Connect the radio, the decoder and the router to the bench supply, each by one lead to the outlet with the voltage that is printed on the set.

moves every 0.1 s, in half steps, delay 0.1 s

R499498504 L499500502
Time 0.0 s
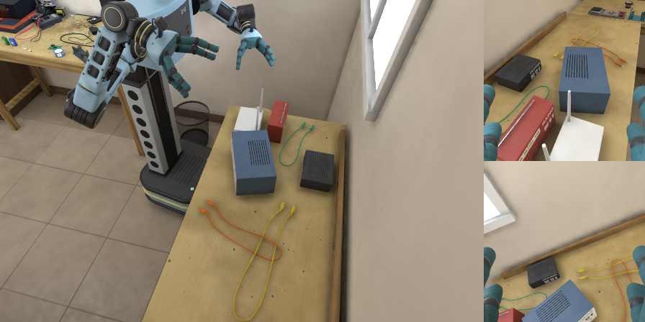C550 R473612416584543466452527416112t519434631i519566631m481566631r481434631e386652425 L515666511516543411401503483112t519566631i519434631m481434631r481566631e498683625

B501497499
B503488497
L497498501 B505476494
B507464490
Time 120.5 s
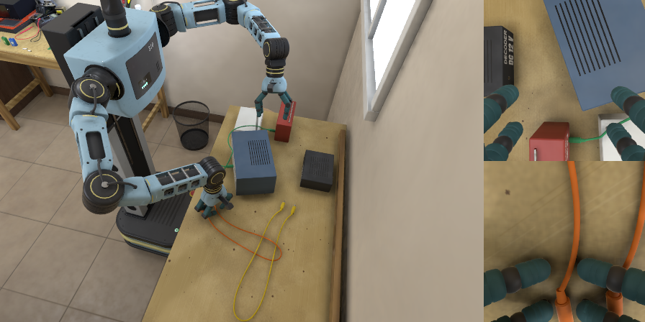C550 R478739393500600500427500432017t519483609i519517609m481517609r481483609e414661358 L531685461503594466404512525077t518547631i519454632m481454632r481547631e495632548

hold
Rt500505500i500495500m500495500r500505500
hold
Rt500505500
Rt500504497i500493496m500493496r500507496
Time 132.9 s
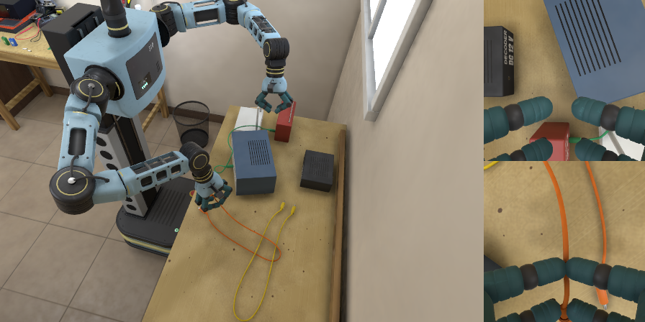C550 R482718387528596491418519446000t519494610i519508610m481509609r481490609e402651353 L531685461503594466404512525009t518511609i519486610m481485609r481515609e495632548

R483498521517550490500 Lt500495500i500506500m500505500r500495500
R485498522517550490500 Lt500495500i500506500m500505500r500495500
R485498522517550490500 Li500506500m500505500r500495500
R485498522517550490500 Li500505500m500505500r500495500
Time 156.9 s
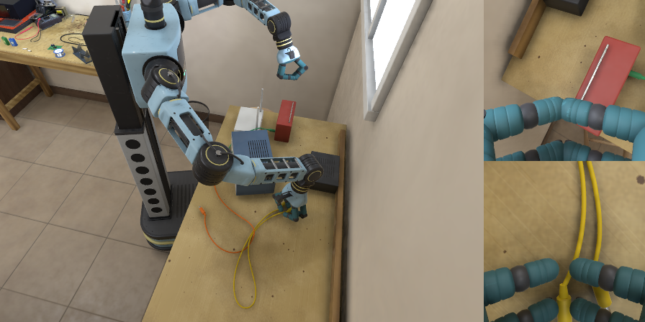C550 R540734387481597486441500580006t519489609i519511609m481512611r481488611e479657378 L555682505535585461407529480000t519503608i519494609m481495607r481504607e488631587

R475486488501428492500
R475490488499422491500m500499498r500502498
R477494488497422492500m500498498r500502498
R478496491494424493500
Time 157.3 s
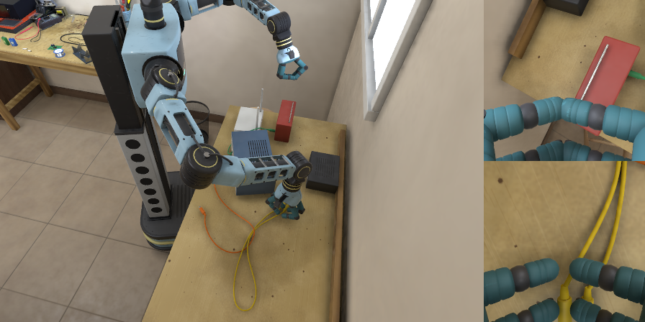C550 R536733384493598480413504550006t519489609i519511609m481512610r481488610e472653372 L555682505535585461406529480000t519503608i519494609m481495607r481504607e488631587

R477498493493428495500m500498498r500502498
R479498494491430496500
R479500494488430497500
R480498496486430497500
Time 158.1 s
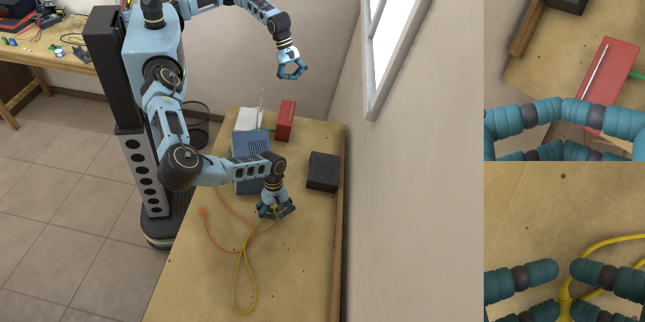C550 R531733382517594470404508472007t519489609i519511609m481512609r481489609e461647367 L555682505535585461406529480000t519503608i519494609m481495607r481504607e488631587

R478504500485454500500
R478508500489468500500
R483508500
hold
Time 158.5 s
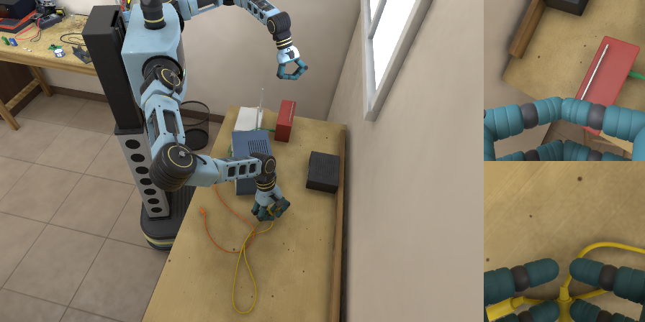C550 R528734382523592468413505451007t519489609i519511609m481512609r481489609e458645366 L555682505535585461407529480000t519503608i519494609m481495607r481504607e488631587

Rm500497499
hold
R497498503
hold
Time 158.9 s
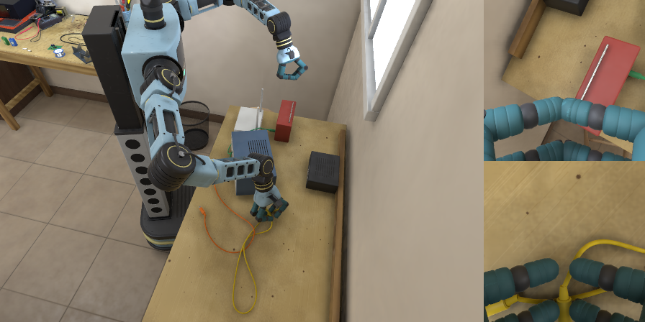C550 R528734382523592468413505451007t519489609i519511609m481511609r481488609e458645366 L555682505535585461407529480000t519503608i519494609m481495607r481504607e488631587

hold
hold
Rm500498498r500503498
hold
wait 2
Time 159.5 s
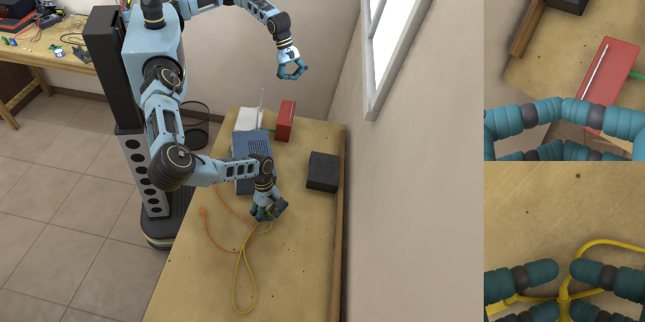C550 R528734382523592468413505451007t519489609i519511609m481511609r481489609e458645366 L555682505535585461407529480000t519503608i519494609m481495607r481504607e488631587

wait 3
Rm500498499
hold
hold
Rr500503499
hold
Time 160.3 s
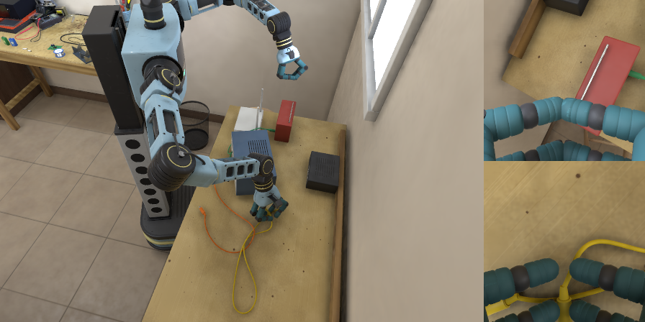C550 R528734382523592468413505451007t519489609i519511609m481511609r481489609e458645366 L555682505535585461407529480000t519503608i519494609m481495607r481504607e488631587

hold
hold
hold
hold
hold
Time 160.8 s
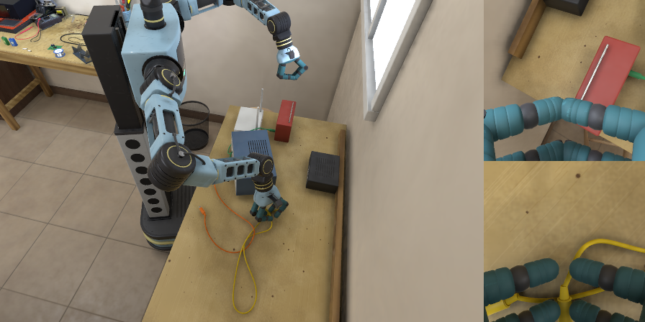C550 R528734382523592468413505451007t519489609i519511609m481511609r481489609e458645366 L555682505535585461407529480000t519503608i519494609m481495607r481504607e488631587

R498500499492500499500
R498500499486500498500r500502498
R498502499
R499502502492500499500r500501499
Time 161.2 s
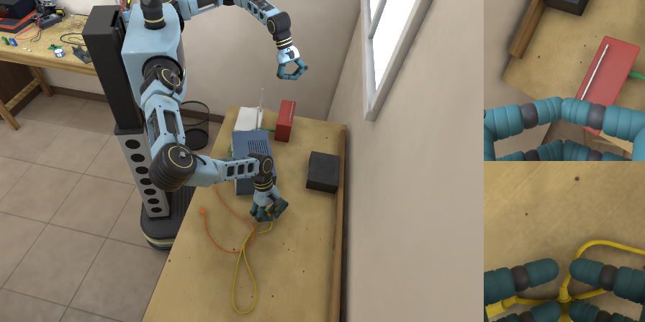C550 R528734381524590463413503451007t519489609i519511609m481510608r481490608e459646366 L555682505535585461407529480000t519503608i519494609m481495607r481504607e488631587

Rm500500501r500499500
Rr500499501
R498502499m500501501
Rr500499501
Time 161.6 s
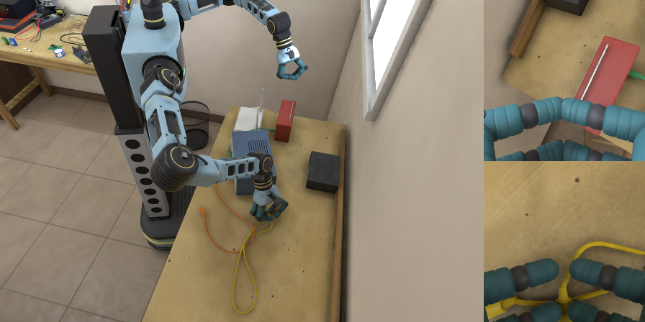C550 R528735381524589462413503451007t519489609i519511609m481510609r481490608e459646367 L554682505535585461407529480000t519503608i519494609m481495607r481504607e488631587

hold
Rr500499501
Rm500501500
Rt500494500i500506500m500507500r500492502
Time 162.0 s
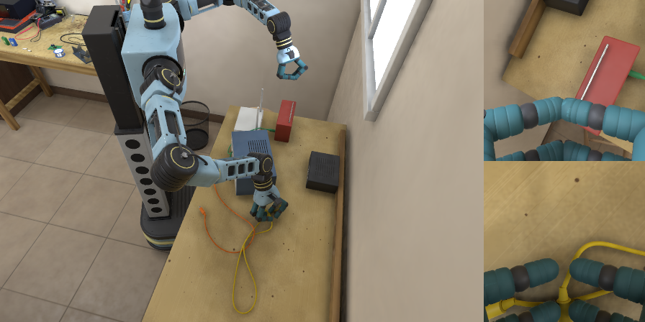C550 R528735381524589462413503451007t519489609i519511609m481511609r481489608e459646367 L554682505535585461407529480000t519503608i519494609m481495607r481504607e488631587

Rm500508500r500491502
R499498502m500508500r500493501
Rm500502500r500498500
Rr500501499
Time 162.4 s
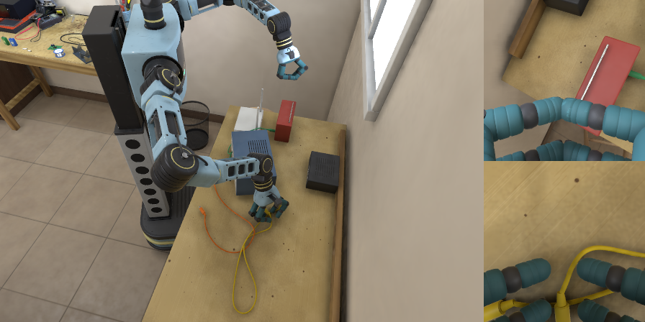C550 R528735381524589462413503451018t519483609i519517609m481519609r481481610e459646367 L555682505535585461407529480000t519503608i519494609m481495607r481504607e488631587

Rm500498500
hold
hold
R500496500
R503494497500498500500
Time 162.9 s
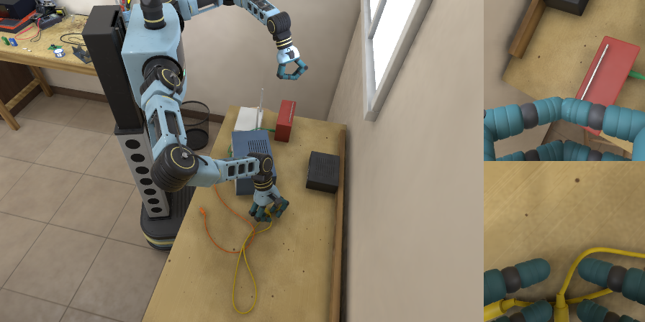C550 R528735381524589462413503451018t519483609i519517609m481517609r481483609e459646367 L555682505535585461407529480000t519503608i519494609m481495607r481504607e488631587

R507494494499496502500
R510496491
R507502494499496502500
R503506497
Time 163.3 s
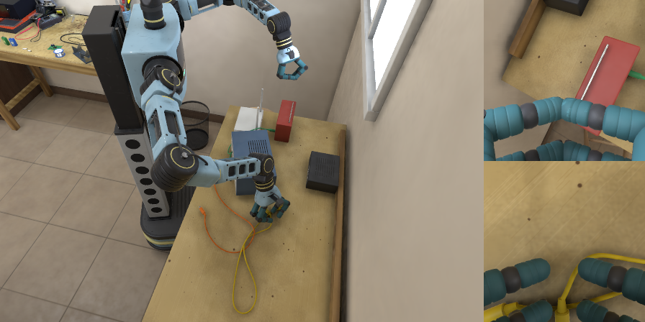C550 R529734380524589462414502449018t519483609i519517609m481517609r481483609e459646367 L555682505535585461407529480000t519503608i519494609m481495607r481504607e488631587

hold
hold
hold
hold
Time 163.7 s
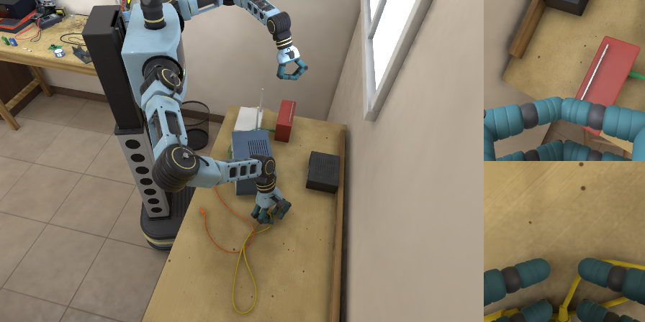C550 R530735380524589462414501449018t519483609i519517609m481517609r481483609e460647367 L555682505535585461407529480000t519503608i519494609m481495607r481504607e488631587

R497500503t500505500i500495500m500495500r500505500
R499500504
Rt500505500i500495500m500495500r500505500
Rt500505500i500495500m500495500r500505500
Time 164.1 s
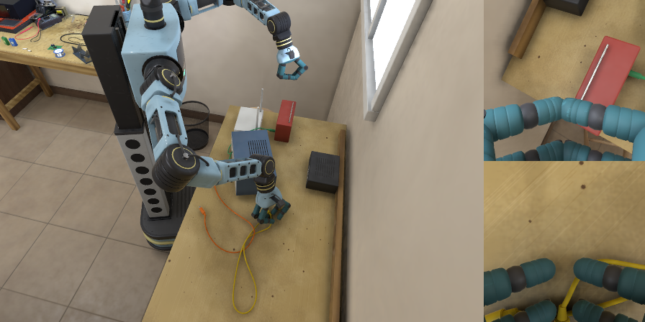C550 R530736380524589462414501449009t519488609i519513609m481513609r481487609e460647367 L555682505535585461407529480000t519503608i519494609m481495607r481504607e488631587

Rt500505500i500495500m500495500r500505500
Rt500505500i500495500m500495500r500505500
Rt500505500i500495500m500501500r500499500
Rt500505500i500495500m500501499r500499499
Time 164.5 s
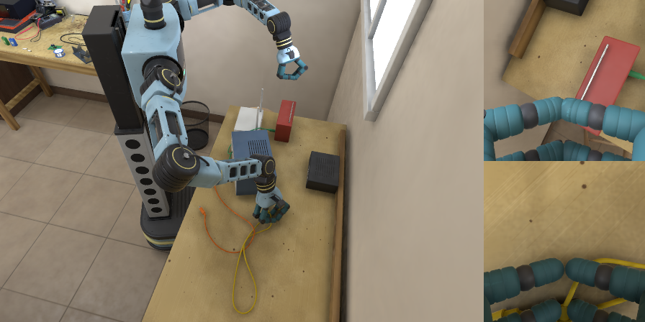C550 R530735380524589462414501449000t519494609i519507610m481510610r481489610e460647367 L555682505535585461407529480000t519503608i519494609m481495607r481504607e488631587

Rt500505500i500495500
Rt500506499i500494499
Ri500493498
Rt500502497i500496496m500498499r500502499
R497496501t500503495i500493493m500495497r500505497
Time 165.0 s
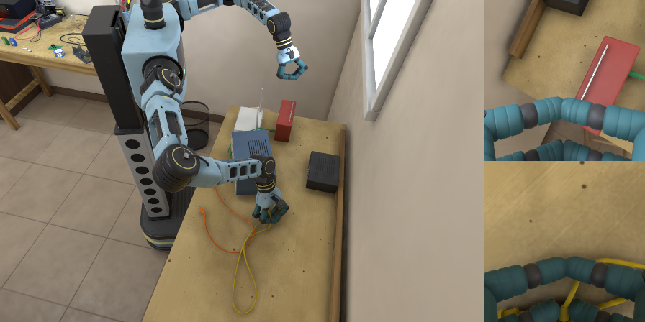C550 R530736380524589462414501449000t519496611i519507612m481510609r481489609e460647367 L555682505535585461407529480000t519503608i519494609m481495607r481504607e488631587

R497492501i500494494m500496498
R497480501t500504497r500504498
R497464503r500503499
R499460504t500504498i500495497
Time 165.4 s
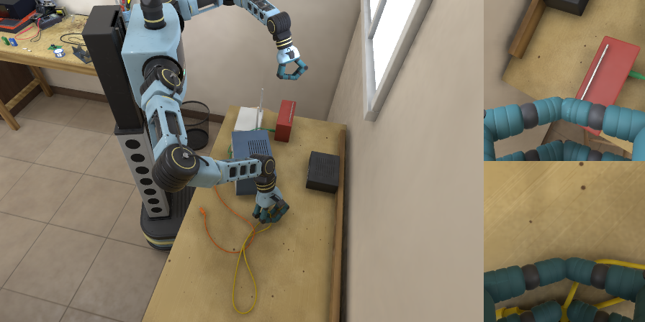C550 R529734380524589462414501449000t519495610i519507610m481509608r481490608e459646367 L555682505535585461407529480000t519503608i519494609m481495607r481504607e488631587

R499468502m500498499r500502499
hold
Rt500503498i500495497
hold
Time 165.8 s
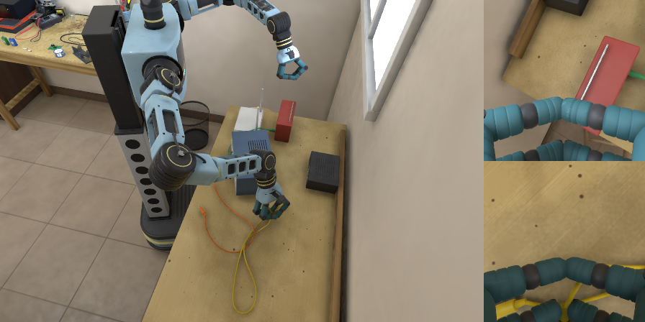C550 R529730380524589462414502449000t519495610i519507611m481510609r481490609e458645366 L555682505535585461407529480000t519503608i519494609m481495607r481504607e488631587

hold
R504490500506508496500
R512482498513514494500
R520472497521524491500
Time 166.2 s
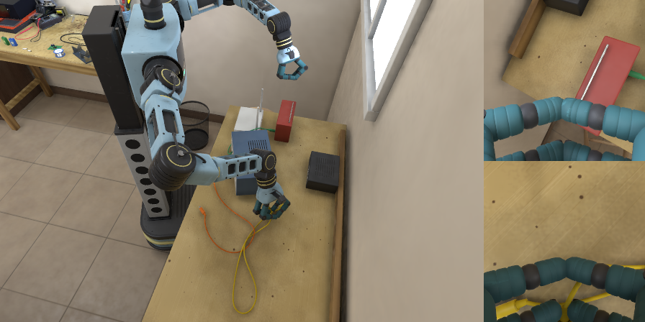C550 R530729380524590464413504452000t519495610i519507611m481510609r481490609e458644366 L555682505535585461407529480000t519503608i519494609m481495607r481504607e488631587

R525466497526530489500m500498499
R527462498529534488500
R529460497529536488500
R529460499529536488500
